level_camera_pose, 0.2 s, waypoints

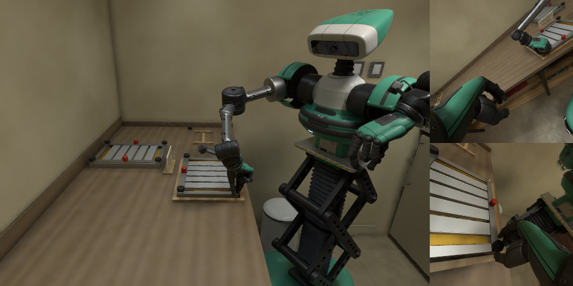R 89 527 857, 1 100 -1, 50 0 86, 25, tips 14 30 125, 23 79 126, 6 63 126, -9 40 65, -21 39 59. L 366 289 588, 1 100 1, 100 -1 4, 16, tips 15 -31 125, 23 -61 126, 7 -62 126, -10 -40 66, -21 -39 59. Base. Camera 573, 1 38 93, 100 -3 0
R522632464501600499550500586025t500500500i500500500m500500500r500500500l500500500 L591572397501600501600499504016t500500500i500500500m500500500r500500500l500500500 B500500500

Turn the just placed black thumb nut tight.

R521632465500600499569500573009t502504498i502497500m500497499l499500499 Ll500500499
